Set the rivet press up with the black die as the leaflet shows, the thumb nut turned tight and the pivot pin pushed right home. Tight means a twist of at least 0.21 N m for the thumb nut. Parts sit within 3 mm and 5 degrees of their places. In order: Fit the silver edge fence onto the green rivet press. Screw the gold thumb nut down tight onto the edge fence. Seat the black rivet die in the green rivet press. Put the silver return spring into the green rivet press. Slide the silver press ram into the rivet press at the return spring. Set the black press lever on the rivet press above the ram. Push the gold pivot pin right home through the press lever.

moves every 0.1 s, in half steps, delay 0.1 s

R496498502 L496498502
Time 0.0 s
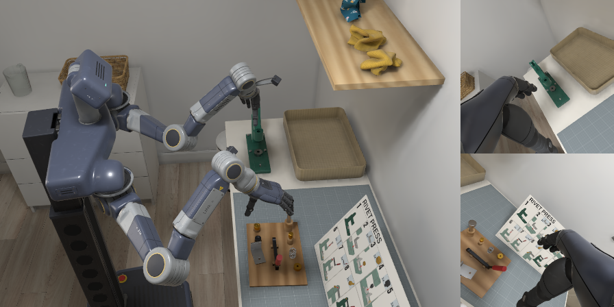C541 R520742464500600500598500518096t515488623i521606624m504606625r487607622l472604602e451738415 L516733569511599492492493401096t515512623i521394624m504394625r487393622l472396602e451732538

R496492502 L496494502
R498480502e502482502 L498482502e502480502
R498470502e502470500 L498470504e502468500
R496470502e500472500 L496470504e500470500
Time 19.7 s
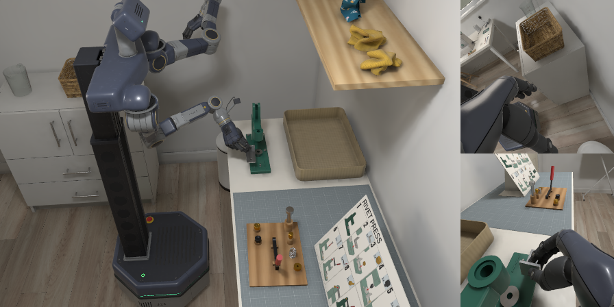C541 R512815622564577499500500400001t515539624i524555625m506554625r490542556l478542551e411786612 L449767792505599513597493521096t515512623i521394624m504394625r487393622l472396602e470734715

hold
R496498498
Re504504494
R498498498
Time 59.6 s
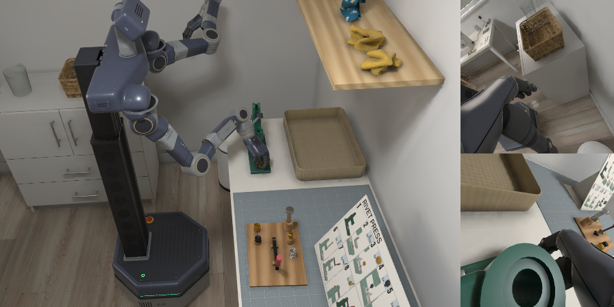C541 R524829610500600500568500427023t514527625i525565625m506564625r490543556l478542551e457791569 L449767792505599513597493521096t515512623i521394624m504394625r487393622l472396602e470734715

Rt500497500i500505500m500504500
R498500498t501493500i499506500m500507500r500497503l500499501
Rr500498506l501498505
Rt501497500r500499504l500498504
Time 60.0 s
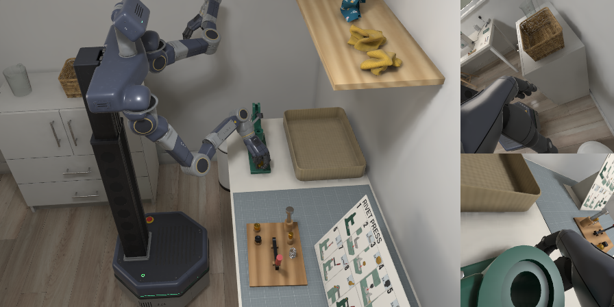C541 R524829610500600500568500427035t515521625i524571625m506571625r490540559l478541553e457791569 L449767792505599513597493521096t515512623i521394624m504394625r487393622l472396602e470734715

Rr500500507l501499506
Rt500501500
Rl501500504
hold
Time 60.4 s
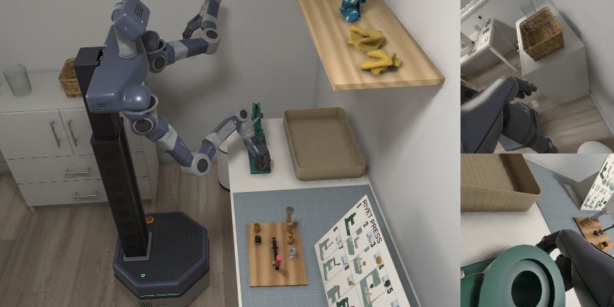C541 R524829610500600500568500427036t515521625i524572625m506572625r490540565l479539559e457791569 L449767792505599513597493521096t515512623i521394624m504394625r487393622l472396602e470734715

Rr500500501
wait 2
R498498498500492500500
R498498498500482500500
R498500498500474498500
R498500498500468498500
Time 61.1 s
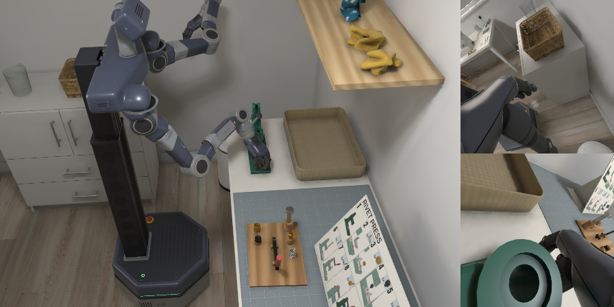C541 R524829610500600500575500433036t515521625i524572625m506572625r490540566l479539560e455793566 L449767792505599513597493521096t515512623i521394624m504394625r487393622l472396602e470734715

R498498498500464500500
R498498498500464500500
R498500498502466500500
R498500500502466500500
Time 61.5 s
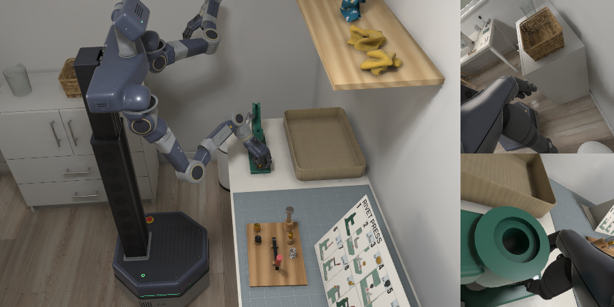C541 R524829610500600500590499456036t515521625i524572625m506572625r490540566l479539560e451795561 L449767792505599513597493521096t515512623i521394624m504394625r487393622l472396602e470734715

R498498498500464500500e485506475
R498498498500464500500
R498500498500466500500
R498500498500466500500
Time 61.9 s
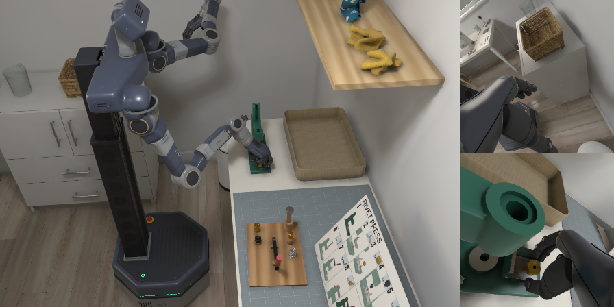C541 R524829610500600500598500481036t515521625i524572625m506572625r490540566l479539560e447797556 L449767792505599513597493521096t515512623i521394624m504394625r487393622l472396602e470734715

R498498498502464498500
R498498498502464500500
R498498498500466500500
R498498498500466500500
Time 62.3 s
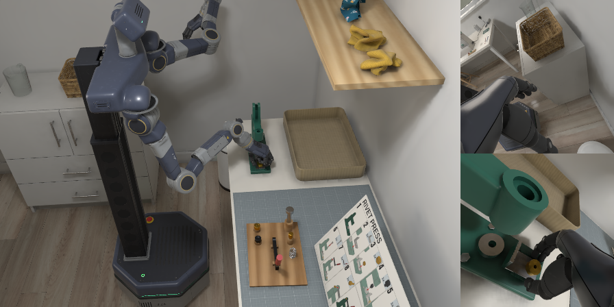C541 R524829610500600500600500508036t515521625i524572625m506572625r490540566l479539560e443798553 L449767792505599513597493521096t515512623i521394624m504394625r487393622l472396602e470734715

R498500498500464500500
R498500498500466500500
R498500498502470500500e503496482
R498498498502474500500
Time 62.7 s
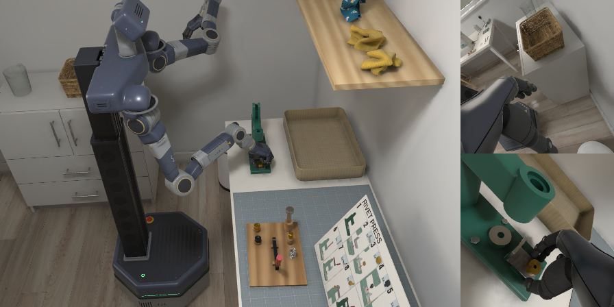C541 R524829610500600500594500534036t515521625i524572625m506572625r490540566l479539560e443798550 L449767792505599513597493521096t515512623i521394624m504394625r487393622l472396602e470734715

R498498498500480500500
R498498498500486500500
hold
hold
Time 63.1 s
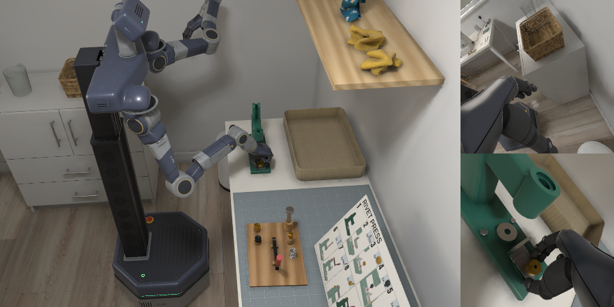C541 R524829610500600500589500546036t515521625i524572625m506572625r490540566l479539560e443797548 L449767792505599513597493521096t515512623i521394624m504394625r487393622l472396602e470734715

Rt500501500m500499500
Rt500510500i500491500m500491500
Rt500513500i500488500m500488500
Rt500512500i500488500m500489500
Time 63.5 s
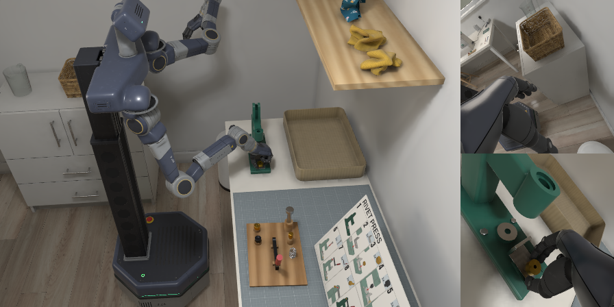C541 R524829610500600500589500546022t515528625i524565626m506565626r490540566l479539560e443797548 L449767792505599513597493521096t515512623i521394624m504394625r487393622l472396602e470734715

Rt500504499i499499500m500499499r500500499l500500499
Rt501517494i498495497m500494496r500500497l500500498
Rt503529488i497489495m499488493l500500497
R498500498t503531486i498486494m499486493r500500497
